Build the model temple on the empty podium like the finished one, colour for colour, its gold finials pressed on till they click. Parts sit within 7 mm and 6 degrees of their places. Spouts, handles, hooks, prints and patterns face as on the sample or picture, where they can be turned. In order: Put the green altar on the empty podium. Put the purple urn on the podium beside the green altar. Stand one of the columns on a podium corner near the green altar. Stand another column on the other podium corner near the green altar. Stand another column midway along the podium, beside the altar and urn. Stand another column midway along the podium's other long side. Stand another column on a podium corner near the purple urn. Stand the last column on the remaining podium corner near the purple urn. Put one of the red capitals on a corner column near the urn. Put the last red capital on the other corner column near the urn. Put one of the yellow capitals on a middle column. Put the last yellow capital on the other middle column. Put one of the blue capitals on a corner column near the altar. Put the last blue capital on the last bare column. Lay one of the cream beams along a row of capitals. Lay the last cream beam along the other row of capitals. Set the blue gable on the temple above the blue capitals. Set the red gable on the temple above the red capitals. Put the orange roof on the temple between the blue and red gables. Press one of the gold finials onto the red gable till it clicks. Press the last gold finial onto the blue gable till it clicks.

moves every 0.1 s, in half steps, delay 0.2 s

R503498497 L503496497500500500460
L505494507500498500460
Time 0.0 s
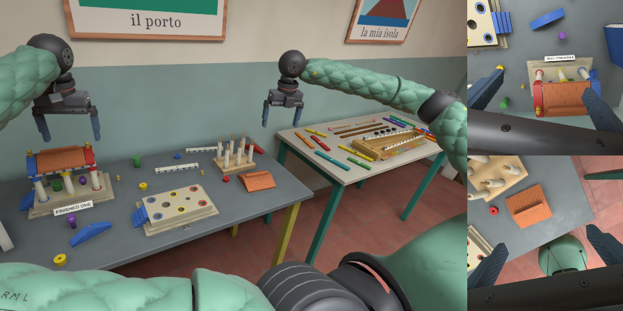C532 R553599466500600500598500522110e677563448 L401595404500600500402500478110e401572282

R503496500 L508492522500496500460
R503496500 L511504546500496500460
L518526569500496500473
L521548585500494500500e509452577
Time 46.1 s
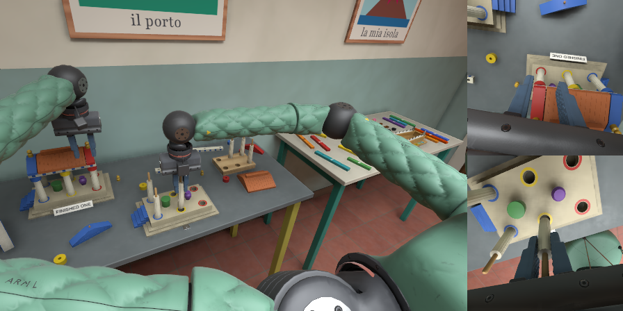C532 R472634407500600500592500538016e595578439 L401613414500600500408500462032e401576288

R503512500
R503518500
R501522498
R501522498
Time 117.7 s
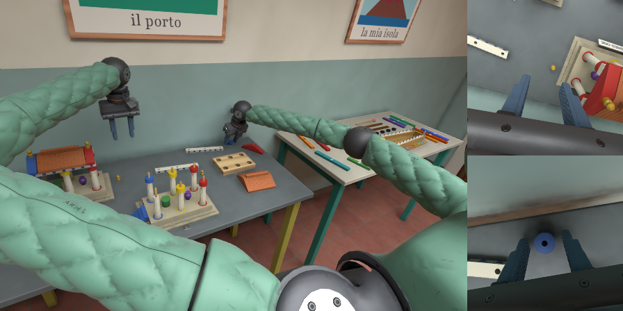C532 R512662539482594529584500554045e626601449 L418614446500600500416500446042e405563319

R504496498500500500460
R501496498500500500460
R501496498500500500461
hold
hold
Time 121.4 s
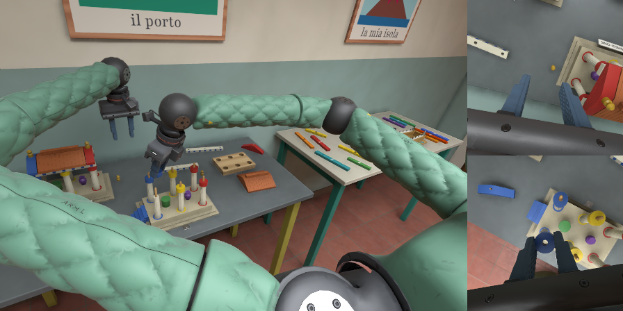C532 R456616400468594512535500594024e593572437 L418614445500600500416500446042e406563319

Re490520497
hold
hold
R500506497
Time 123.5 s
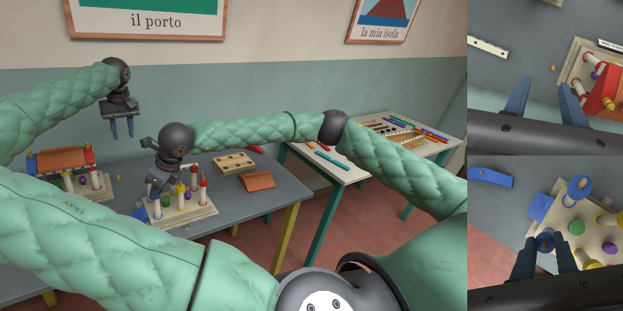C532 R455633398468594510530500595024e591583437 L418614446500600500416500446039e406563320

R504494498 L504494498500498500500
R504482498 L507490501500484500500
R507464501498500499500 L515488507500470500500e506492521
R524440502498500493500 L526500516502464501500e509492530
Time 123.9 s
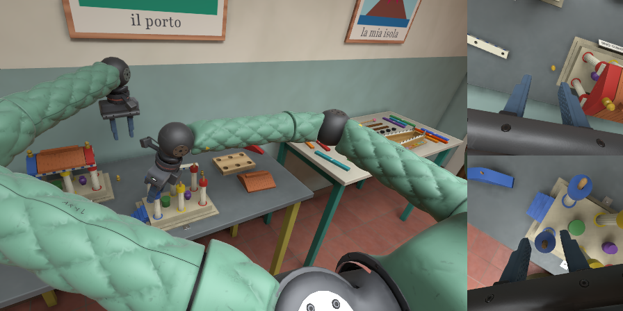C532 R455632398468594510530500595041e591583437 L418613446500600500417500445039e406563320

R545426506496500489500 L538516523502462501500e511494540
R569434508496500489500 L547532531500462500500
R588450513495500488500 L552540535500464500500
R601464516496500486500 L553546536500464500500
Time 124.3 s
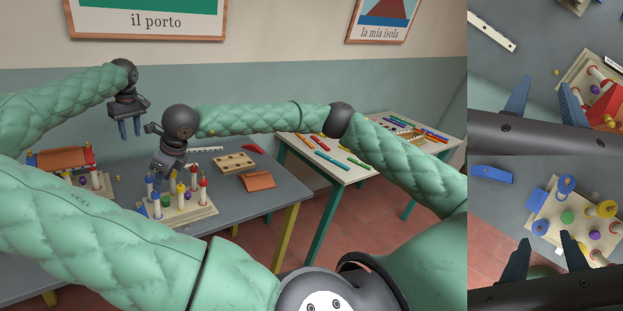C532 R461620399473596509530500595041e593577438 L424615450500600500434500425039e407561323

R607474518496500486500 L552548535500462500500
R607486516496500486500 L548548532500462500500e520502558
R609492515496500486500 L550550534500462500500
R609496515496500486500 L550548534503462500500
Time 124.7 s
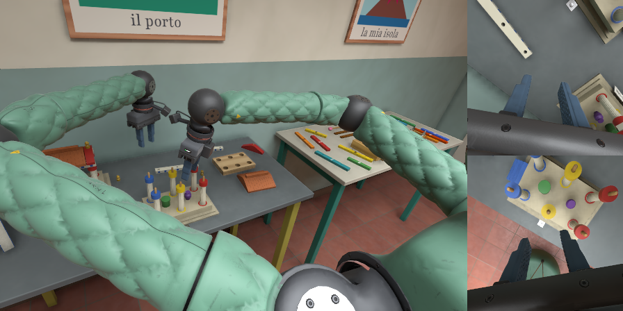C532 R482614403481598506530500595041e607572443 L434626458500600499457499410039e409561332

R610496518496500486500 L548552532503462500500
R608498517496500486500 L548554532500464500500
R602500515496500486500 L547554534500462500500
R579500511496500486500 L546554533500462500500e527514561
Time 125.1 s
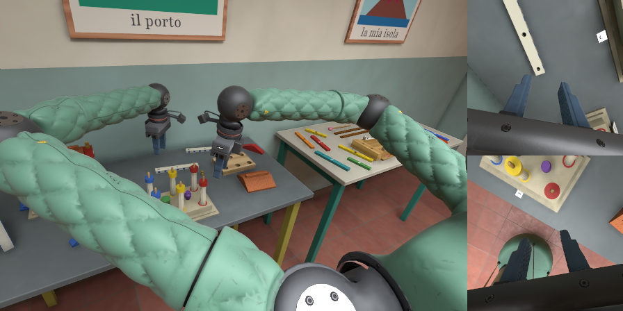C532 R504613406491600503530500595041e624571448 L444638465500600500484500401039e413562342

R556498508496500486500 L541554529502462501500e527514559
R530498502 L538554524502464501500e525518555
L532550518500464500500e521522546
L523538514501462498500e518520538
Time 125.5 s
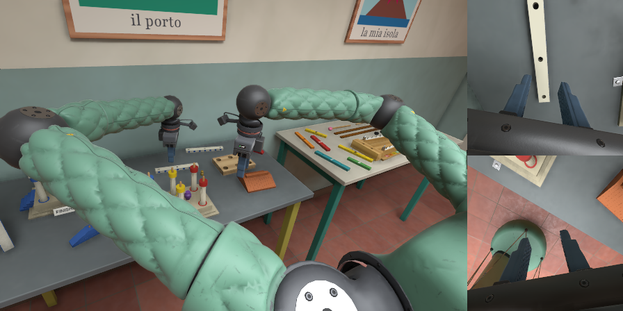C532 R519613409499600500530500595041e637571450 L453650472499600500511500401039e417564353

L512524507501466498500
L506508502502478501500
hold
hold
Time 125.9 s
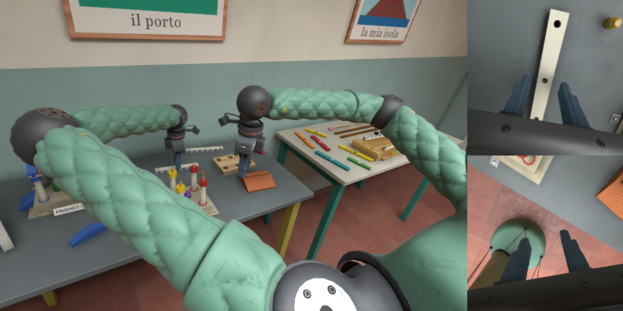C532 R520613409500600500530500595041e637571450 L457658475500600500536500407039e420566358

hold
L501498498
hold
hold
L500496500
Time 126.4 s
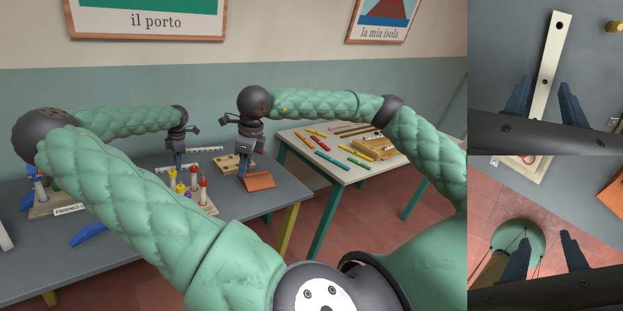C532 R520613409500600500530500595041e637571450 L457658475500600500537500407039e420566358

hold
hold
hold
L503508497
L503518497
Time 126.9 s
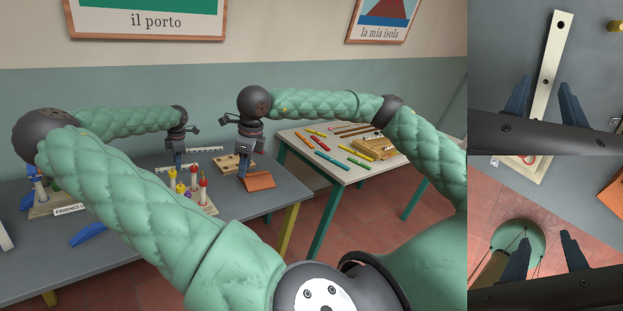C532 R520613409500600500530500595041e637571450 L457658475500600500537500407039e420566359

L501520498
L501514498
L501506498
hold
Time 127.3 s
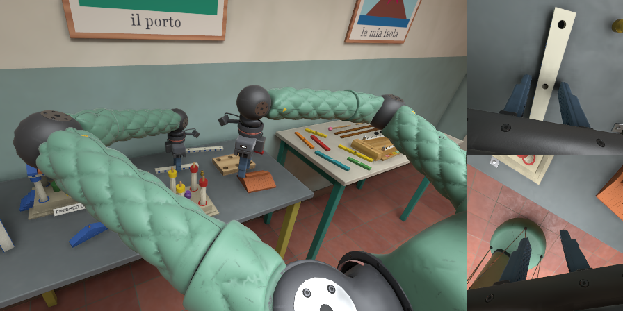C532 R520613409500600500530500595041e637571450 L456662475500600500537500407039e420568359

hold
hold
hold
L503494500
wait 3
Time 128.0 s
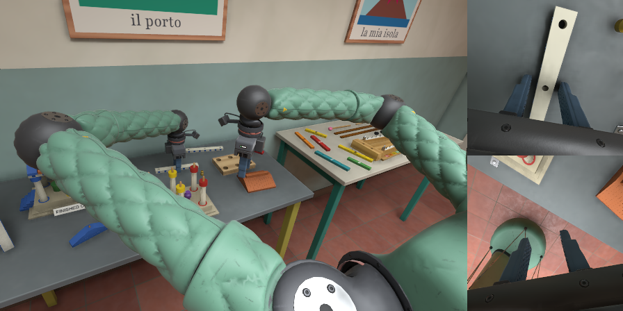C532 R520613409500600500530500595041e637571450 L457663475500600500537500407039e420569359

L501496498500500500461
hold
hold
hold
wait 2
